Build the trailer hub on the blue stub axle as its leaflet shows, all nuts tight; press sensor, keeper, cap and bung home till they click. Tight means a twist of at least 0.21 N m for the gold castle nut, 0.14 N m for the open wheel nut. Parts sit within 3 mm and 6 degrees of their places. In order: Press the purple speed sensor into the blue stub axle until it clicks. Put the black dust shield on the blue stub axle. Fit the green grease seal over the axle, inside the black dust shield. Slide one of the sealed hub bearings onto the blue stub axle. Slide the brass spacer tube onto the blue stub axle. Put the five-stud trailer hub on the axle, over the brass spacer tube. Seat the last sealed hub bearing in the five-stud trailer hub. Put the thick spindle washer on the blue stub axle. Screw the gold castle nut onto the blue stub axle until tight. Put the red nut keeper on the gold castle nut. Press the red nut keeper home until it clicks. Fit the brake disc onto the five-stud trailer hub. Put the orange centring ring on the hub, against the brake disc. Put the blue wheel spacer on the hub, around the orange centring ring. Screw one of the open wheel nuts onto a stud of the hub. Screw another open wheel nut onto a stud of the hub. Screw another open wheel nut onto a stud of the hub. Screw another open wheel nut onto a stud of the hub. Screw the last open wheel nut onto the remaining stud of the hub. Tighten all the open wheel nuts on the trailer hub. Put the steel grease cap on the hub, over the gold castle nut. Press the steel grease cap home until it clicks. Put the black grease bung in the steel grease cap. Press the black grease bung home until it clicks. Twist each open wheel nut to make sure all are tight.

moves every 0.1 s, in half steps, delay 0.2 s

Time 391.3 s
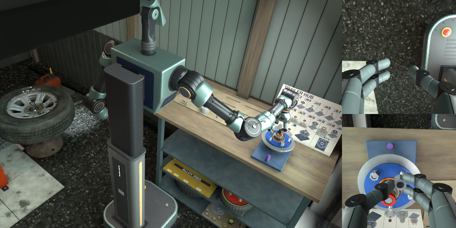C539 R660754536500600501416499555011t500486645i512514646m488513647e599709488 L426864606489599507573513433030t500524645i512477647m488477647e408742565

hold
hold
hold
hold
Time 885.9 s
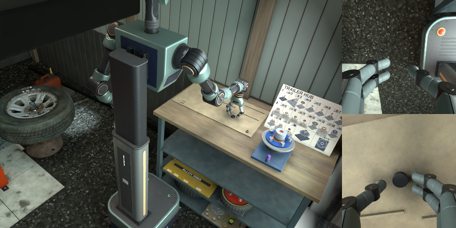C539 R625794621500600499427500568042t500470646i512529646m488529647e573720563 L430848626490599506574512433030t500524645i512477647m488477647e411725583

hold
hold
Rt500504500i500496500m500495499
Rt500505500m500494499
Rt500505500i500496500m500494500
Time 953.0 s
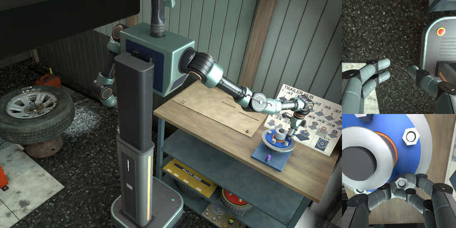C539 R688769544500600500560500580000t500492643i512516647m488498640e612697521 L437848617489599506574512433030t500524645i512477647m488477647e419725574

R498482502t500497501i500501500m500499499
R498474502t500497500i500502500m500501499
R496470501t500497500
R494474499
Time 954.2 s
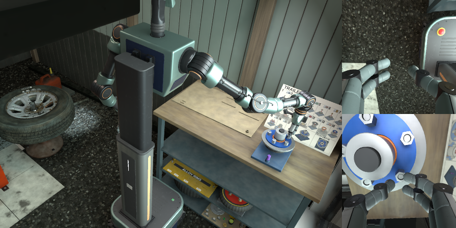C539 R688763544500600500559500580013t500484645i512515646m488513646e613697519 L437848617489599506574512433030t500524645i512477647m488477647e419726574

R483444514500514500500m500503500
R466454532500528500500t500499500i500501500
R451474547500542500500
R445492557500550502500
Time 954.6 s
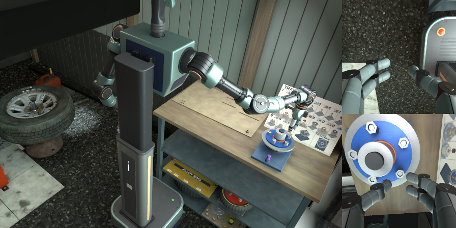C539 R686754546500600500565500576024t500479645i512520646m488519646e613696515 L437848617489599506574512433030t500524645i512477647m488477647e419725574

R453518547500542502500
R466538534500530500500
R483550516500514500500
R495546503
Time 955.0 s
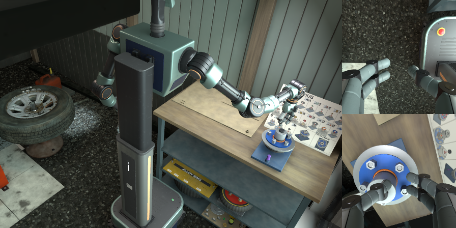C539 R676755557500600500585500553024t500479645i512520646m488520646e609701515 L437848617489599506574512433030t500524645i512477647m488477647e419725574

R498528498
R498508498500500500500
hold
hold
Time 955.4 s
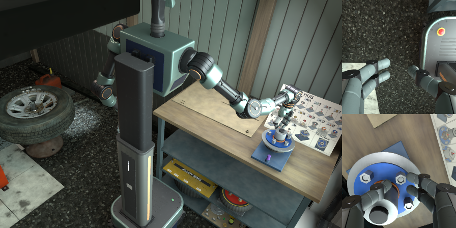C539 R675763558500600500587500550024t500479645i512520646m488520646e607704517 L437848617489599506574512433030t500524645i512477647m488477647e419726574

R497510497
R498526492
R499532494
R499526496
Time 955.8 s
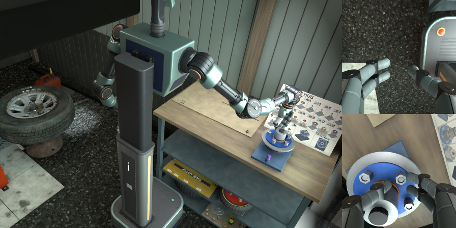C539 R675764558500600500587501550024t500479645i512520646m488520646e607704517 L437848617489599506574512433030t500524645i512477647m488477647e419725574

R498512498
hold
hold
R498498498
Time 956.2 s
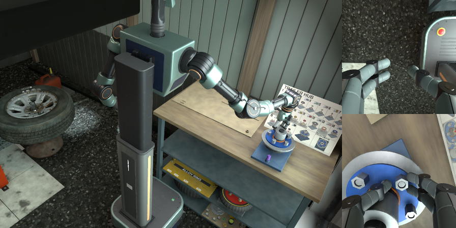C539 R675769557500600500587501550024t500479645i512520647m488520646e606705519 L437848617489599506574512433030t500524645i512477647m488477647e419726574

hold
Ri500499500
hold
hold
hold
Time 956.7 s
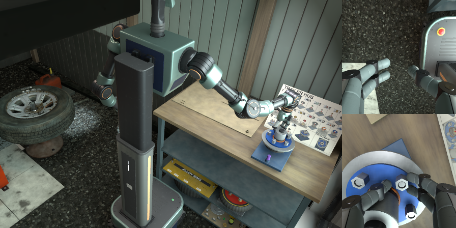C539 R675769557500600500587500550024t500479645i512521647m488520646e606705519 L437848617489599506574512433030t500524645i512477647m488477647e419725574

R498496500500498500500
R498496500500496500500
hold
R498498500
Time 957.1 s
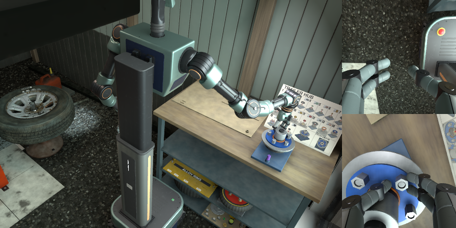C539 R675769557500600500586500550024t500479645i512520647m488520646e606705519 L437848617489599506574512433030t500524645i512477647m488477647e419726574

hold
hold
Rt500504500i500496500m500497500
Ri500495500m500496500
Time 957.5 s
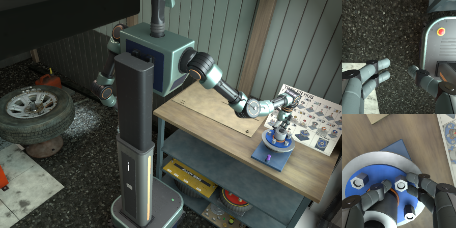C539 R676769557500600500586501551024t500479645i512520647m488520646e606705519 L437848617489599506574512433030t500524645i512477647m488477647e419726574

Rt500504500i500495500
Rt500504500i500500499m500496500
Rt500504500i500500499m500496500
Rt500504500m500496500
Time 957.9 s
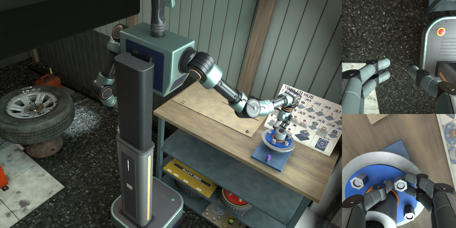C539 R676769558500600500586500551016t500483645i512517647m488516646e606705519 L437848617489599506574512433030t500524645i512477647m488477647e419726574

Rt500504500m500496500
R498496498t500506498i500495499m500496499
Rt500519490i500483494m500486494
Rt500530480i500473487m500476487
Rt500533478i500471486m500474486
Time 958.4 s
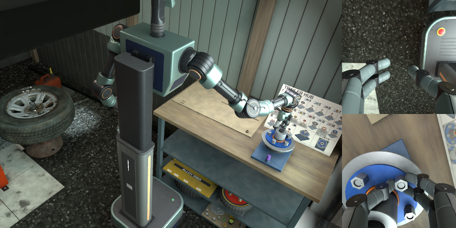C539 R675769557500600500586501551011t500487645i512518646m488513646e606705519 L437848617489599506574512433030t500524645i512477647m488477647e419725574

R498496498502510500500i500472486
R498496500500520500500
R496496501500526500500m500475486
R496496501500528500500
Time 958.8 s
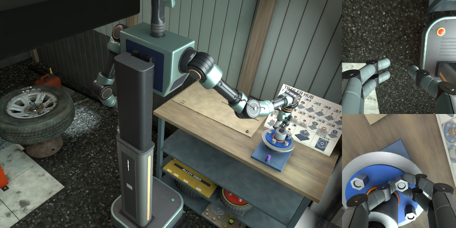C539 R676770557500600500588500547005t500490644i512515646m488510645e606706519 L437848617489599506574512433030t500524645i512477647m488477647e419725574

R496496499500528502500
R494496499500528502500
R494496499500528502500
R494496499500528500500
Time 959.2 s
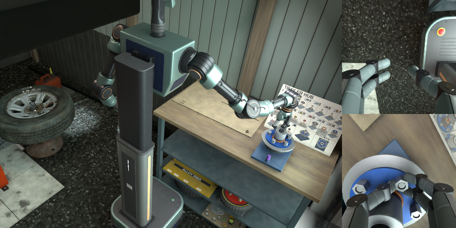C539 R676769557500600500595500530006t500490644i512516646m488511645e606706519 L437848617489599506574512433030t500524645i512477647m488477647e419725574

R494496499500528500500
R494496499500526502500
R494496499500518502500
hold
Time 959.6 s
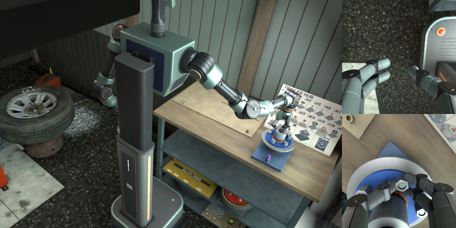C539 R676769557501600500599499512007t500490644i512516646m488511646e606706518 L437848617489599506574512433030t500524645i512477647m488477647e419725574

R492496500
hold
R492496500498504502500
R492498502500512502500
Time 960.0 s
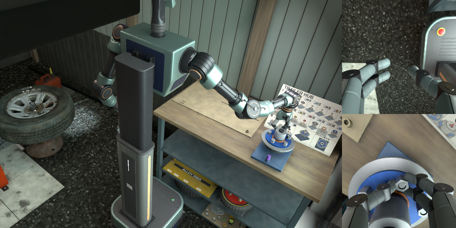C539 R676769557501600500600499507005t500491643i512515646m488511645e606706518 L437848617489599506574512433030t500524645i512477647m488477647e419725574

R492498502500520502500
R494498501500516502500
hold
Rt500526482i500469484m500492496
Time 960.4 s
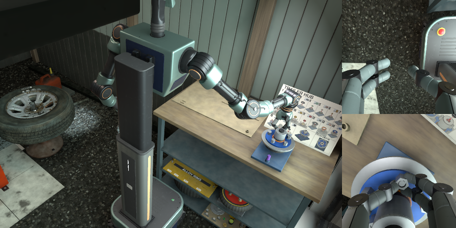C539 R675769557501600499600499498000t500495641i512516647m488500640e606706518 L437848617489599506574512433030t500524645i512477647m488477647e419725574

hold
Rt500520488i500475489m500495498
R498492502t500507497i500491498m500498499
R498484502t500499500i500499500m500501499
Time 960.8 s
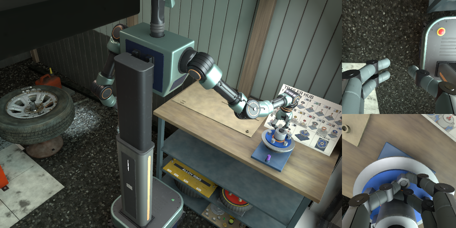C539 R675769557501600500600499497000t500495641i512518647m488493638e606706518 L437848617489599506574512433030t500524645i512477647m488477647e419726574

R498476502t500499499i500501499m500502499
R498470502i500499499
R496472501t500499500m500504501
R496478499t500495502i500498500m500511505
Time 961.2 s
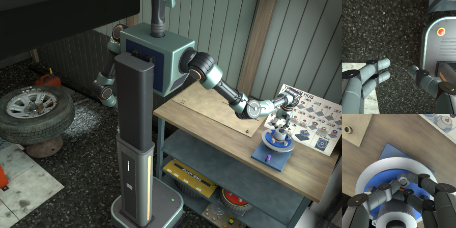C539 R675766558500600500600500497000t500494642i512520647m488494637e606705517 L437848617489599506574512433030t500524645i512477647m488477647e419726574

R498486498t500492503i500496500m500516508
Rt500491503i500496500m500517508
Rt500494502m500513506
Rm500507503
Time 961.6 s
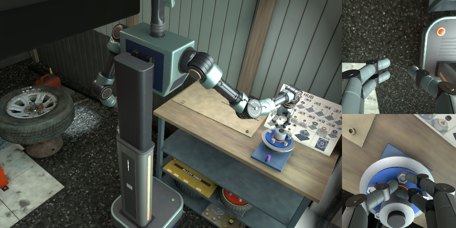C539 R675763558500600500600500497005t500488643i512517647m488505642e607704517 L437848617489599506574512433030t500524645i512477647m488477647e419725574

R500496498500504500500t500494501i500504500m500509502
R514496497500520500500t500494501i500505500
R532494495500540500500
R544494486500558500500m500503500
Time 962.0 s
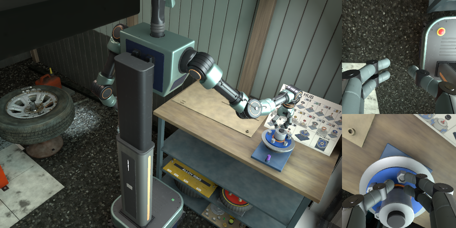C539 R676763557500600500600500494018t500482645i512517647m488516647e607704517 L437848617489599506574512433030t500524645i512477647m488477647e419726574

R545496474500566500500
R536498459500570500500
R526498449500570498500
R512498450500558498500
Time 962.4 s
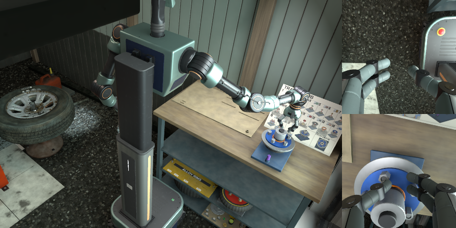C539 R685763554499600500589501454024t500479646i512520647m488520647e611699523 L437848617489599506574512433030t500524645i512477647m488477647e419726574

R501500459500546500500
R499498478500526500500
hold
hold
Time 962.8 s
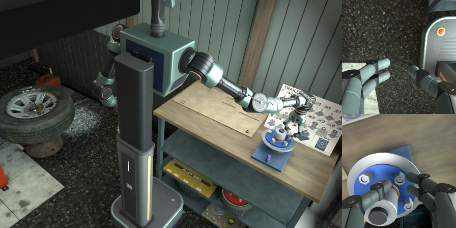C539 R687763544499600501564501423025t500479646i512521647m488521647e613696519 L437848617489599506574512433030t500524645i512477647m488477647e419725574

hold
R492510502500502500500m500499500
R490524500
R492528500
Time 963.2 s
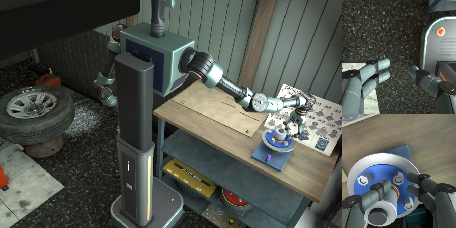C539 R688763545500600500563501422025t500479646i512521647m488521647e613696519 L437848617489599506574512433030t500524645i512477647m488477647e419726574

R494524501
R497514503
hold
hold
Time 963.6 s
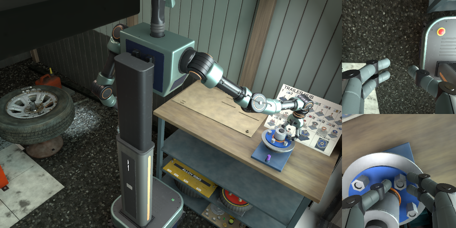C539 R686769545499600500562501422024t500479646i512521647m488520647e612698521 L437848617489599506574512433030t500524645i512477647m488477647e419725574

hold
hold
hold
R498496498
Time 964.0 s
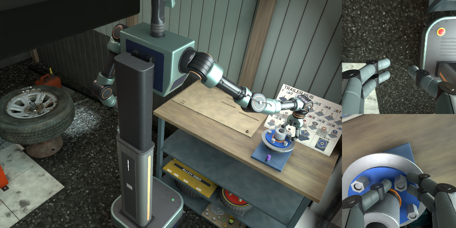C539 R687769545499600500562501422024t500479646i512521647m488520647e612698521 L437848617489599506574512433030t500524645i512477647m488477647e419725574

R498496498
hold
R498498498
hold
Rt500505500i500495500m500496500
Ri500494500m500495500
Rt500505500m500495500
Rt500505500i500494500m500495500
Rt500505500i500500499m500495500
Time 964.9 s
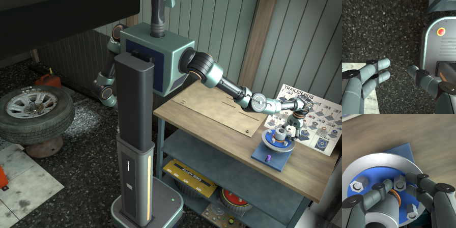C539 R687769545499600500562501422018t500482646i512517647m488517647e612698521 L437848617489599506574512433030t500524645i512477647m488477647e419726574

Rt500501500m500495500
Ri500501499m500494499
Rt500508496i500493498m500494497
Rt500522490i500483494m500486493
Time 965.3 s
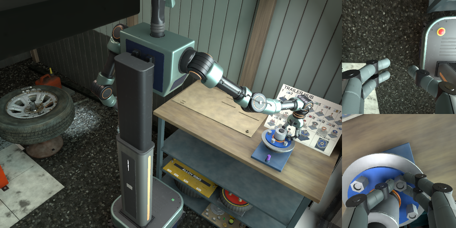C539 R687769545499600500562501422011t500486646i512515646m488512647e612698521 L437848617489599506574512433030t500524645i512477647m488477647e419726574

Rt500524488i500481493m500484492
R498496498500502498500t500523487i500481492m500485492
R498496498500514498500t500524486i500479490m500483491
R498496498500528500500t500525486i500478490m500482491
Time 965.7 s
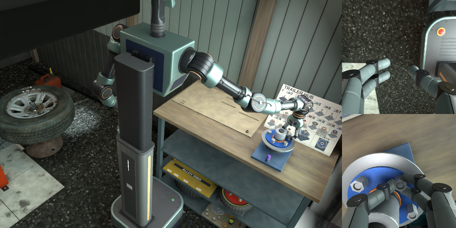C539 R687769545499600500562501422005t500489645i512513646m488508645e612698521 L437848617489599506574512433030t500524645i512477647m488477647e419726574

R498496500500536502500t500527484i500477489m500480490
R498496500500538500500t500530481i500474487m500477488
R498496500502538500500t500533478i500471485m500474485
R498496500502538500500
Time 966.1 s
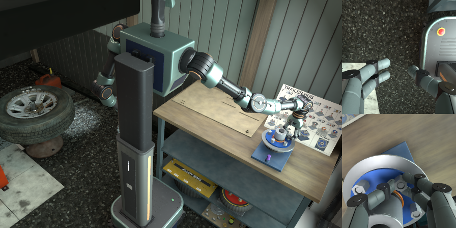C539 R687769545500600500549500413005t500489645i512514646m488509646e612698521 L437848617489599506574512433030t500524645i512477647m488477647e419725574

R498496502500538500500t500533477
R498496502500536500500
R497496503502524500500
hold
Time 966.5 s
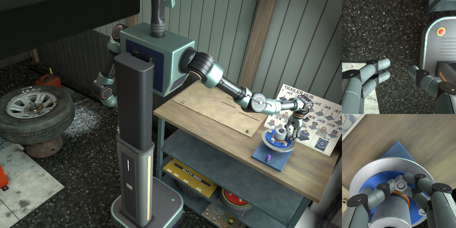C539 R687769544500600500524500403006t500489645i512514646m488510646e612698521 L437848617489599506574512433030t500524645i512477647m488477647e419726574

R497496505502504500500
hold
hold
R497484505t500526485i500477489m500479489
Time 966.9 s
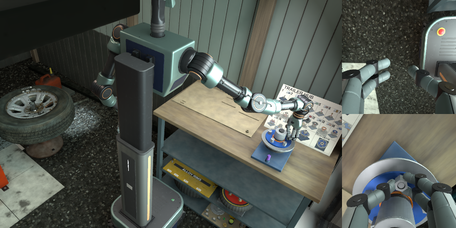C539 R687769544500600500515500401006t500489645i512515647m488510646e612698521 L437848617489599506574512433030t500524645i512477647m488477647e419726574

R499474504t500506497i500492497m500494497
R500462502t500496502i500501500m500502501
R500454502t500494501i500502499m500503500
R496464501t500495500i500503499m500502499
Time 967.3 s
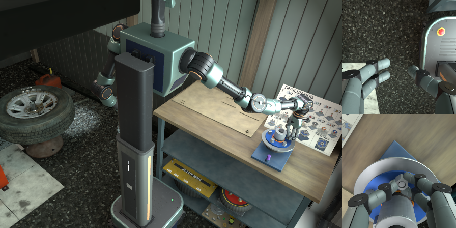C539 R686769545499600499514500401003t500492643i512515647m488509646e612698521 L437848617489599506574512433030t500524645i512477647m488477647e419726574

Rt500495501i500502500m500502500
R498498498t500497501i500500501m500503500
Rt500498501i500499500
R500498500500496500500t500494501i500503500m500506501
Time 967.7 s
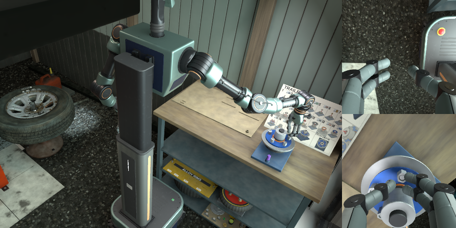C539 R686762545500600500514500401012t500486644i512517646m488513646e612697518 L437848617490599506574512433030t500524645i512477647m488477647e419725574

R497496507500482500500m500506500
R495496515500462498500m500505500
R495496524500446498500t500498500i500502500
R496498528500438500500
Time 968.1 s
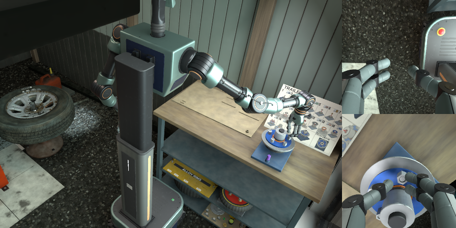C539 R687763545499600501519501402021t500481646i512519647m488518647e612697519 L437848617489599506574512433030t500524645i512477647m488477647e419726574

R496498528500434500500
R493496526500434500500
R485496524500432500500
R480496523500432498500
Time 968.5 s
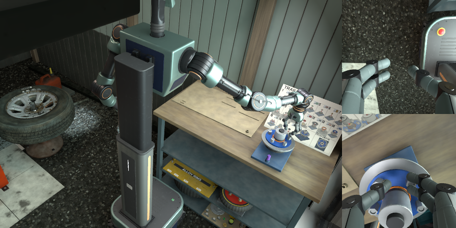C539 R687763551500600500558500418025t500479646i512520647m488520646e612697523 L437848617489599506574512433030t500524645i512477647m488477647e419725574

R478498519500434498500
R475498518500432500500
R473498516500432502500
R472498514500432500500
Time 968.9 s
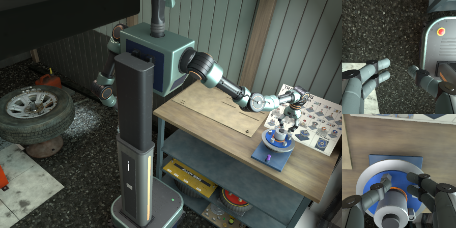C539 R684763556501600500589499455025t500479646i512520647m488521646e611700524 L437848617489599506574512433030t500524645i512477647m488477647e419725574

R472498512500434500500
R469496509500434500500
R468496505500434500500
R469496500500432500500
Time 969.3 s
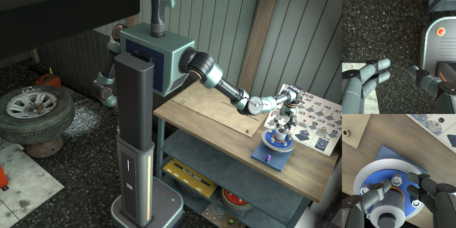C539 R679763559500600500600500503025t500479646i512520647m488521646e608703521 L437848617489599506574512433030t500524645i512477647m488477647e419725574

R469498499500434502500
R469498499500434502500
R470498494502434500500
R471498490502434500500
